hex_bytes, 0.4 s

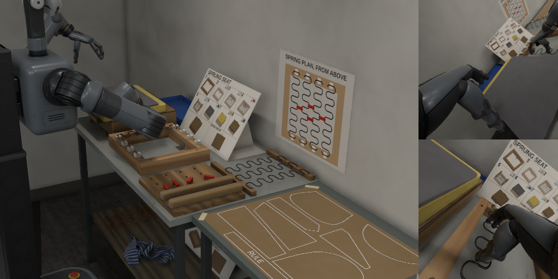R -252 912 2335, -4 99 10, 87 -1 50, 72, tips 17 2 124, 28 92 125, 6 89 125, -14 43 56. L -540 683 2629, 17 98 3, -98 18 -7, 96, tips 17 13 122, 29 -106 123, 6 -107 125, -18 -107 121. Base. Camera 960, 0 38 93, 100 -1 0

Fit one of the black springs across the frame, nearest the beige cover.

8027FD7E380080080031C8017F28008048178038008487F5800800800800800800800800800000800800800800800800800800800800800800800800800
